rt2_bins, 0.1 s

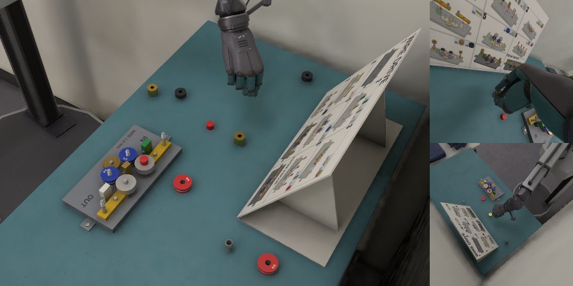R 744 233 103, 1 1 -100, 86 -50 0, 5, tips 15 37 122, 24 62 123, 6 53 122, -8 29 70, -17 31 62. Base. Camera 1211 -422 890, -41 48 -77, 75 66 1

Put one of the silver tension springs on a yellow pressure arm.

0 119 105 128 128 128 128 255 128 128 128 128 126 128 128 127 127 128 128 127 129 128 127 128 128 128
